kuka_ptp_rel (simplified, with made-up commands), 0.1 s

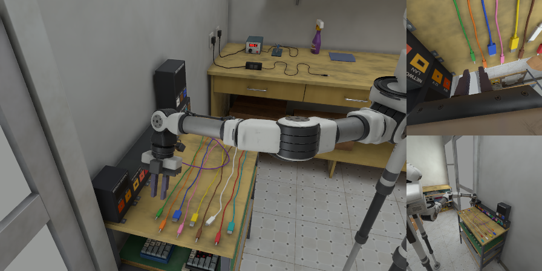R joints -50 101 105 70 -83 -86 -106, 849 267 77, 3 39 -92, -100 7 0, 21. Torso joints 592. Base. Camera 525 847 721, 25 -79 -56, -96 -29 -2

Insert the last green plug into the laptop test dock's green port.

PTP_REL {A1 0.11, A2 -0.30, A3 0.06, A4 -0.27, A5 0.22, A6 0.15, A7 0.07}
